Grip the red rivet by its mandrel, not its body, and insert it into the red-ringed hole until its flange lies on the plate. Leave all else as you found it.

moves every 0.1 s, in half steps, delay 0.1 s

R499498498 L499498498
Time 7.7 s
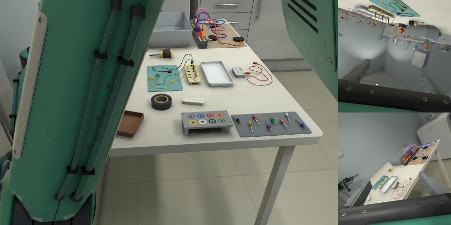C536 R635562444421507561559538571110e674568318 L464572427563507578422500563110e465572297

L510494499501502504500
L527490500505506509500
L550486500507512517500
L568484498509516524500
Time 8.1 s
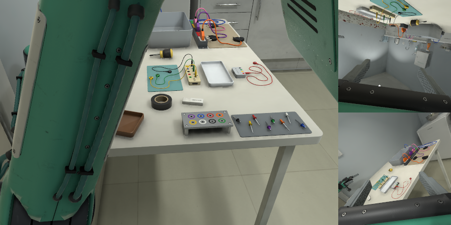C536 R635562444421507561559538571110e674568318 L468571427565509576424495565110e465572298

L578486495513518529500
L579490491513520529491
L576494488511520530500
L573498486512520532491
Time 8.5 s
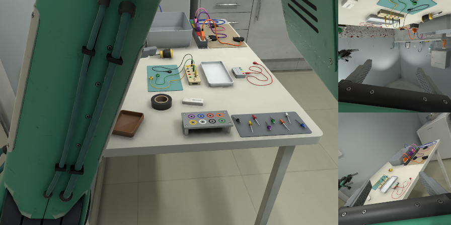C536 R635562444421507561559538571110e674568318 L485568426572517567437474573101e463572298

L573502484512520532500
L570504483511518530491
L570506481511518530500
L567508480512518532492
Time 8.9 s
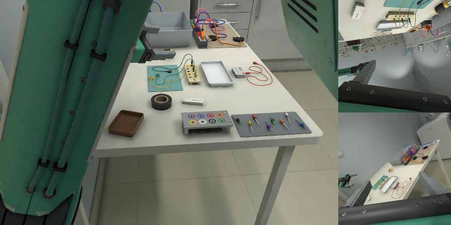C536 R635562444421507561559538571110e674568318 L502570423575531558459453578084e460570299

L565508480512518532500e497500509
L563510479512518532491
L562512477512516532500
L560514478512516532492
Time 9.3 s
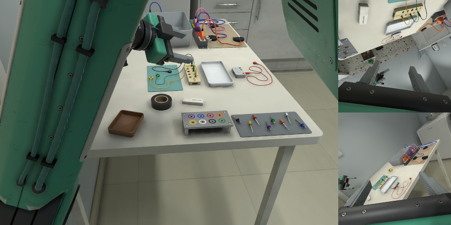C536 R635562444421507561559538571110e674568318 L514572419574543552480440577067e460570300

L558514478510516533500
L556514477510516533491
L553516476510516533500
L551516476510516533492
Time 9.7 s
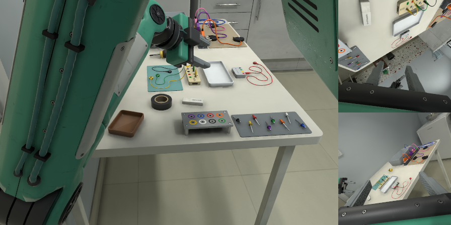C536 R635562444421507561559538571110e674568318 L527576414567557548505432573050e459571303

L549516477510516533500
L547518477510516533491
L546518478508516535500
L545520476508514535492
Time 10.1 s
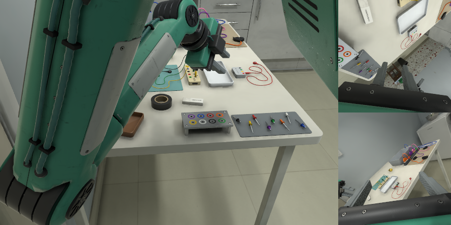C536 R635562444421507561559538571110e674568318 L538580410557569545531431566033e462572308

L543518477508514533500
L539520476508516533491
L537520476508516533500
L535520477506516534493
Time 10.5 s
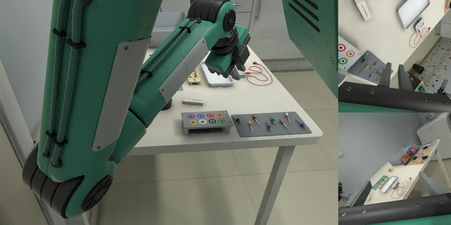C536 R635562444421507561559538571110e674568318 L548585404541580544558440555016e469575315

L533520478506514534500
L531520478506514534500
L527520477506516534500
L523520479507516536500
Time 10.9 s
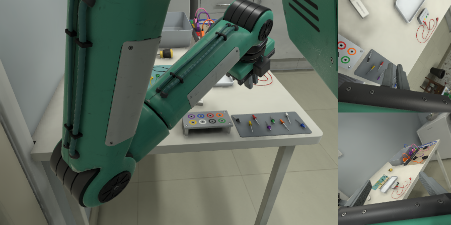C536 R635562444421507561559538571110e674568318 L554589401526586544575453546009e473577319

L521522479506516534500
L519520480504516534500
L515520479504516534500e522504533
L509520481504514534500e518502532
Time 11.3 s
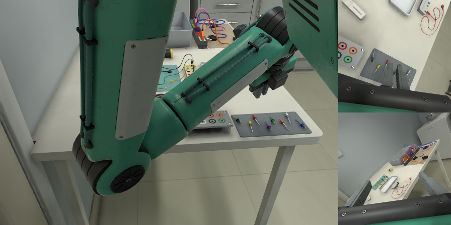C536 R635562444421507561559538571110e674568318 L559593396508588546590473535009e479578325

L503522482503514532500
L497522482502514529500
L493516485501512523500
L491512490501508516500
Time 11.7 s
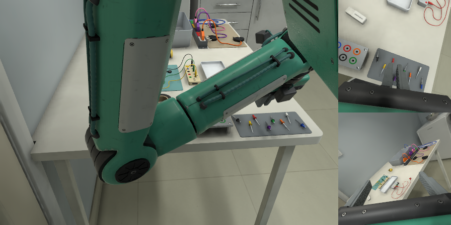C536 R635562444421507561559538571110e674568318 L559598393493587548597494524009e482578330

L494506493500504508500
L497502497
L498500499500500500500
hold
L499498498
L499498498
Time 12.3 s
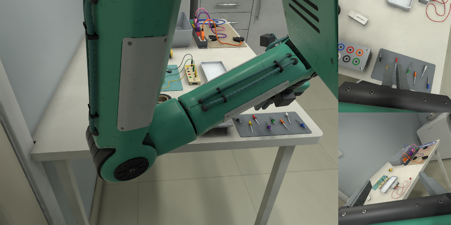C536 R635562444421507561559538571110e674568318 L559600392489587549598500522009e482578331

hold
L497496497
hold
hold
L499502498
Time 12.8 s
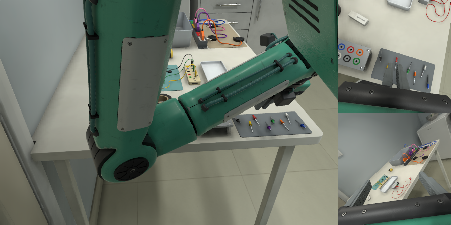C536 R635562444421507561559538571110e674568318 L558599392489587549598500522009e482578331

L502512501
L504522505
L504534507
L504544505500502500500e494498502
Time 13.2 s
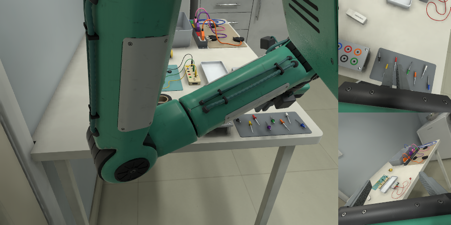C536 R635562444421507561559538571110e674568318 L559603393489587549598500522009e482578331

L502542501
L500534500
L499524498
L498514499
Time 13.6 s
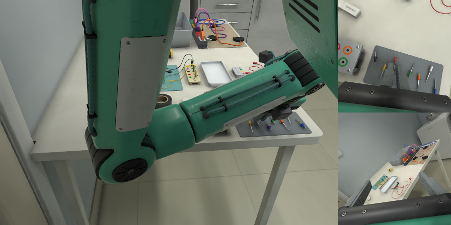C536 R635562444421507561559538571110e674568318 L560612394489587549598500521009e481578330

L498506499
hold
hold
L498502499500500500491
hold
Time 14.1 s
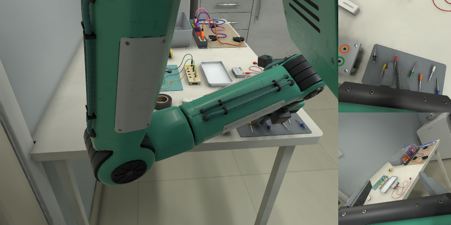C536 R635562444421507561559538571110e674568318 L560613394489587549598500521009e481578330

hold
hold
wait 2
L494478502496500499500
L489456505489502497500
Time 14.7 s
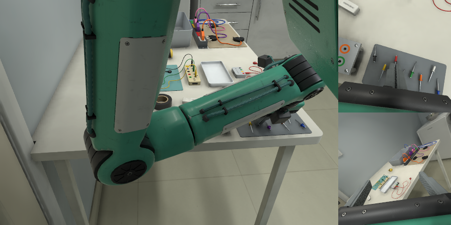C536 R635562444421507561559538571110e674568318 L560613394489586549598500521002e481578330

L484452509479504494500
L480464508471504494500e499494530
L480474508467506493500
L481480506465506494500
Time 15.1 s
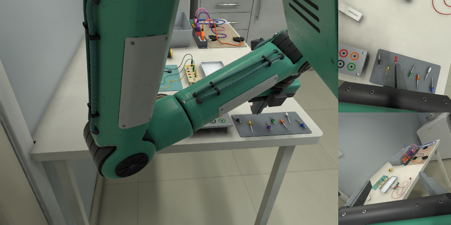C536 R635562444421507561559538571110e674568318 L557604395493593536598500519002e481577334

L481482506465506494500
L481484506465506496500
L479488506463506496500
L479488506463506496500e501488544
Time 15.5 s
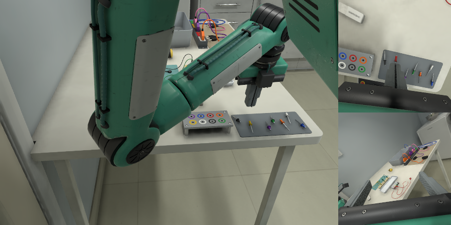C536 R635562444421507561559538571110e674568318 L553601397499599511599500514002e482576339

L477488507465506496500e479478561
L475488508465506496500e459466577
L475490508463506496500e455458578
L475490508463506496500e461456572
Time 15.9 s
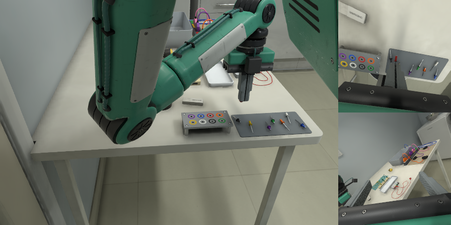C536 R635562444421507561559538571110e674568317 L549598399501599484600500510002e479572351

L477490507463504496500e467456564
L475492506463504496500e472456561
L473492508463506496500e476456558
L475492508464506498500e481456556
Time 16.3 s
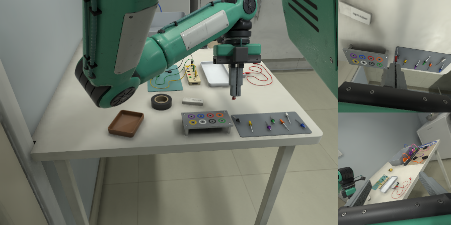C536 R635562444421507561559538571110e674568317 L543597401502590457600500506002e471562365

L475492508464506498500e487454554
L473492508464506498500e491454553
L474494510465506500500e493452554
L474496510465506500500e500450554
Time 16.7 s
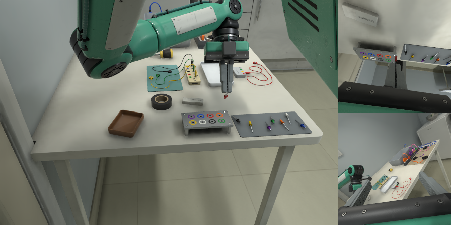C536 R635562444421507561559538571110e674568317 L538595403501575434600500502002e467553377

L473496508465506500500e504446555
L473498506465506500500e510444555
L473504506467504502500e519448551
L476506505471504500500e526456544
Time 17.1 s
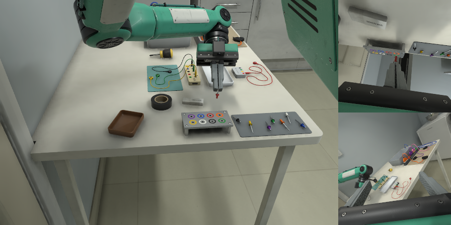C536 R635562444421507561559538571110e674568317 L532595405497555416600500497002e468541389

L484508501479504500500e524470532
L491510497488502502500e520484519
L494506495
hold
